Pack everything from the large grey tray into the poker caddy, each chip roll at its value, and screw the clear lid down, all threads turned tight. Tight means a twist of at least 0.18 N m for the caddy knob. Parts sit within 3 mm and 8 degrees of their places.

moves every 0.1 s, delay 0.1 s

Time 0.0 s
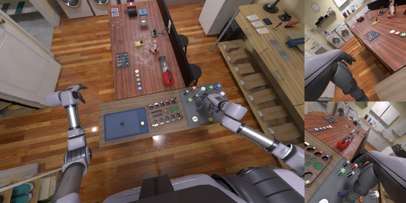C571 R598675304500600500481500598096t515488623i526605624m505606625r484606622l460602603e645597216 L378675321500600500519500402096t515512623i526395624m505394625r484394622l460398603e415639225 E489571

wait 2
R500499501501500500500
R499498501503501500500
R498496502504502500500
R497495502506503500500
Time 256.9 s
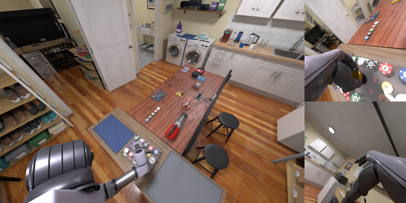C549 R564642199576547545541412524096t515488623i526605624m505606625r484606622l460602603e479624103 L475717318500600500535500406024t516473624i522435625m505434625r488458556l472460551e423653242 E559548

L501500499
hold
L501501500
L501501501
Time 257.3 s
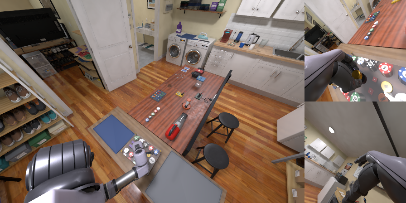C549 R564642199576547545541412524096t515488623i526605624m505606625r484606622l460602603e479624103 L475718318500600500535500406024t516473624i522435625m505434625r488458556l472460551e423653242 E559548

hold
L500500501
hold
L499500500
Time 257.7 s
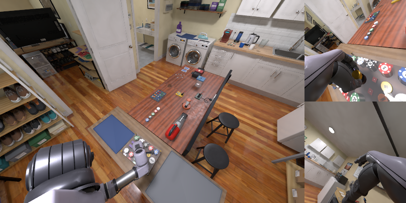C549 R564642199576547545541412524096t515488623i526605624m505606625r484606622l460602603e479624103 L475718318500600500535500406024t516473624i522435625m505434625r488458556l472460551e423653242 E559548

hold
hold
hold
L500503500
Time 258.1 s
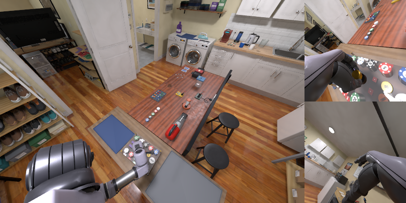C549 R564642199576547545541412524096t515488623i526605624m505606625r484606622l460602603e479624103 L475718318500600500535500406024t516473624i522435625m505434625r488458556l472460551e423653242 E559548

L500505500
L500504500
hold
hold
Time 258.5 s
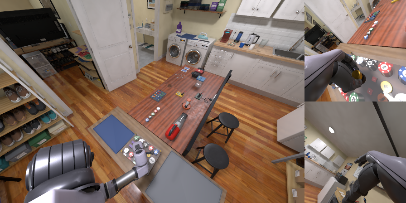C549 R564642199576547545541412524096t515488623i526605624m505606625r484606622l460602603e479624103 L475719318500600500535500406024t516474624i522435625m505434625r488458556l472460551e423653242 E559548

L500500500500515500500
L500500500500531500500
L499500500500543500500
L500500500499550500500t501476493m500512496r500499500
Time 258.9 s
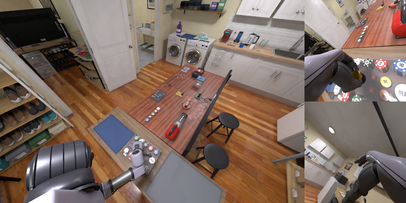C549 R564642199576547545541412524096t515488623i526605624m505606625r484606622l460602603e479624103 L475720318500600500500500400024t516474624i522435625m505434625r488458556l472460551e414650242 E559548

L499500500499552499500
L499500500500552499500
L499500500500552499500
L499500500500553500500
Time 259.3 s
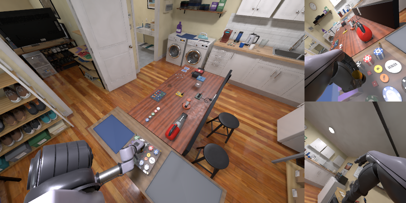C549 R564642199576547545541412524096t515488623i526605624m505606625r484606622l460602603e479624103 L475719317500600500433500426024t516474624i522435625m505435625r488457556l472460551e398645253 E559548

L499500501499553500500
L499500501499554499500
L499500501499552499500
L499500501499552500500t500475492m500511496
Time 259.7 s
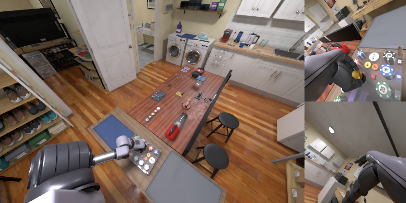C549 R564643199576547545541412524096t515488623i526605624m505606625r484606622l460602603e479624103 L475720317500600500400500490024t516474624i522435625m505435625r488457556l472460551e389638277 E559548

L500500501499552500500
L500500501499552500500
L500500501499553500500
L500500501499553500500
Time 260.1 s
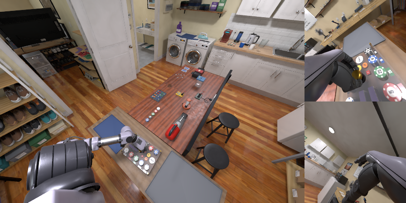C549 R564643199576547545541412524096t515488623i526605624m505606625r484606622l460602603e479624103 L475720317500600501426499567024t516474624i522435625m505434625r488457556l472460551e395637295 E559548

L500500501499553500500
L501500501499551500500
L501500501499546501500
L501500500499538501500
